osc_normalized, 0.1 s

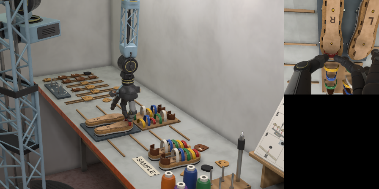R 296 -435 75, 0 0 -100, 42 91 0, 14, tips 0 -21 174, 30 119 161, 0 16 174, -30 117 163. Base. Camera -1354 -1748 1020, 75 56 -36, 60 -80 1

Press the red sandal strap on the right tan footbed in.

[0.000, 0.000, 0.000, 0.000, 0.000, 0.000, 1.00, 0.000, 0.000, 0.000, 0.000, 0.000, 0.000, 0.000, 0.000, 0.000, 0.000, 0.000, 0.000, 0.000, 0.000, 0.000]
